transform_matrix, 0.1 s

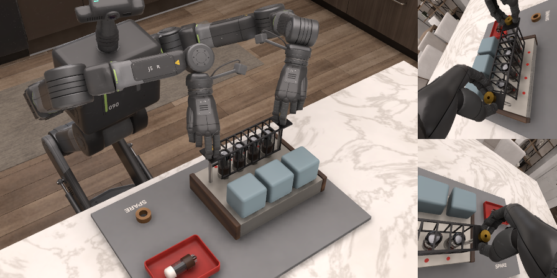R 527 -11 188, 0 0 -100, 85 -53 0, 24, tips 14 27 124, 24 66 126, 6 66 126, -10 41 58, -22 40 53. L 551 217 187, 0 1 -100, -56 83 1, 23, tips 16 -27 125, 24 -65 125, 6 -65 126, -9 -40 58, -22 -40 53. Base. Camera 1252 -612 1076, -57 47 -67, 64 77 -1
right matrix: 0.528 0.849 0.000 0.527 0.849 -0.528 -0.003 -0.011 -0.002 0.002 -1.000 0.188; gripper: 0.024; thumb: 0.014 0.027 0.124; index: 0.024 0.066 0.126; middle: 0.006 0.066 0.126; ring: -0.010 0.041 0.058; little: -0.022 0.040 0.053
left matrix: -0.831 -0.556 -0.002 0.551 -0.556 0.831 0.007 0.217 -0.002 0.007 -1.000 0.187; gripper: 0.023; thumb: 0.016 -0.027 0.125; index: 0.024 -0.065 0.125; middle: 0.006 -0.065 0.126; ring: -0.009 -0.040 0.058; little: -0.022 -0.040 0.053
base: 0.000 0.000 0.000

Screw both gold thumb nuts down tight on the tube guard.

right matrix: 0.059 0.998 0.001 0.528 0.998 -0.059 -0.003 -0.011 -0.003 0.001 -1.000 0.187; gripper: 0.031; thumb: 0.015 0.024 0.124; index: 0.023 0.071 0.125; middle: 0.006 0.071 0.125; ring: -0.010 0.040 0.062; little: -0.022 0.040 0.055
left matrix: -0.457 -0.889 -0.006 0.551 -0.889 0.457 0.004 0.216 -0.001 0.007 -1.000 0.187; gripper: 0.031; thumb: 0.015 -0.024 0.124; index: 0.024 -0.070 0.124; middle: 0.006 -0.070 0.125; ring: -0.009 -0.040 0.062; little: -0.021 -0.040 0.057
